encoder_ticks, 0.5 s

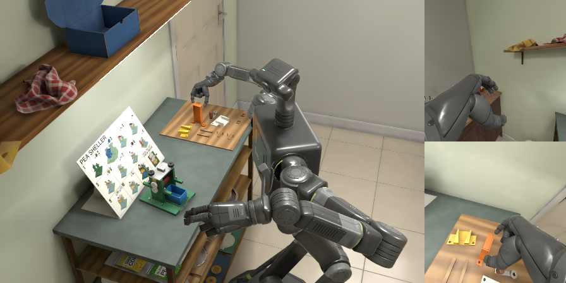R joints 112 122 -109 76 99 -51 -1, 199 -747 135, 22 25 -94, 73 -68 -1, 37, tips 15 11 124, 15 82 125, 6 44 75, -10 40 66, -21 39 60. L joints 84 118 -48 122 -70 41 -140, 333 419 509, 61 -45 -66, -80 -35 -50, 61, tips 15 -8 124, 24 -85 125, 6 -85 125, -10 -40 66, -21 -39 59. Torso joints 366. Base. Camera 406 1268 1382, -11 -80 -59, -99 16 -3
3323,3437,812,2918,3174,1467,2033,37,15,11,124,15,82,125,6,44,75,-10,40,66,-21,39,60,3000,3388,1502,3441,1250,2516,451,61,15,-8,124,24,-85,125,6,-85,125,-10,-40,66,-21,-39,59,366,0,0,2048

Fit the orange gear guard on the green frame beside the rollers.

3372,3434,717,2887,3201,1520,1986,37,15,11,124,15,83,125,6,43,74,-10,41,66,-21,39,60,3000,3388,1502,3441,1250,2516,451,62,15,-8,124,24,-85,125,6,-85,125,-10,-40,66,-21,-39,60,366,0,0,2048
